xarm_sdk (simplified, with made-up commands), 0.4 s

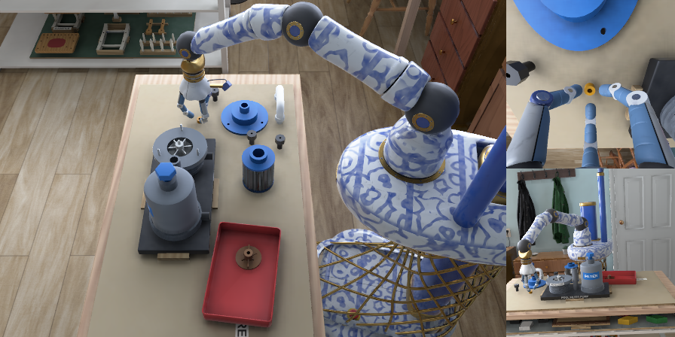R 661 -143 845, 0 0 -100, 30 95 0, 30, tips 0 -23 147, 20 12 147, -19 11 146. Base. Camera 268 817 1874, 14 -60 -78, -97 -23 0
arm.set_servo_cartesian([660.8, -143.5, 845.0, 179.8, 0.2, 162.5])
arm.set_gripper_position(176)
arm.move_thumb(0.0, -22.9, 146.5)
arm.move_index(20.1, 11.9, 146.6)
arm.move_middle(-19.1, 11.0, 146.5)
base.move(0.0, 0.0, 0.0)

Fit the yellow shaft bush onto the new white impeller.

arm.set_servo_cartesian([661.7, -143.4, 825.9, 179.8, 0.3, 162.5])
arm.move_thumb(0.0, -22.7, 146.5)
arm.move_index(19.5, 11.8, 146.6)
arm.move_middle(-19.3, 11.0, 146.6)
